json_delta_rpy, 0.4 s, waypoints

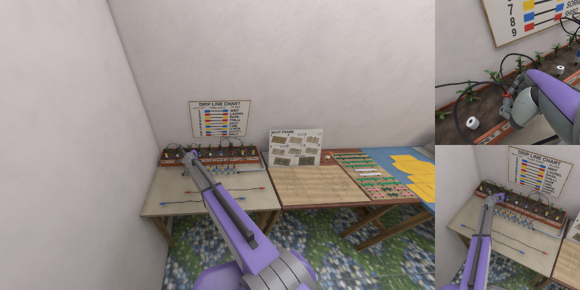R 893 195 98, 58 48 -66, 58 -81 -8, 0, tips 19 40 104, 19 62 103, 7 32 70, -8 29 64, -17 31 56. Base. Camera 38 153 893, 74 -17 -64, -23 -97 0

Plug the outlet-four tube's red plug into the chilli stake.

{"arm": {"position": {"x": 1.4, "y": 0.6, "z": 1.2}, "rotation": {"roll": 0.1, "pitch": 0.1, "yaw": 0.1}, "grip": 0.01, "thumb": {"thumb_x": 0.3, "thumb_y": -1.4, "thumb_z": 0.3}, "index": {"index_x": -0.2, "index_y": 1.1, "index_z": 0.0}, "middle": {"middle_x": 0.0, "middle_y": 0.2, "middle_z": -0.6}, "ring": {"ring_x": 0.2, "ring_y": 0.4, "ring_z": 0.1}, "little": {"little_x": 0.3, "little_y": -0.1, "little_z": -0.1}}, "base": {"forward": 0.0, "left": -0.2, "turn_left": 0.0}}
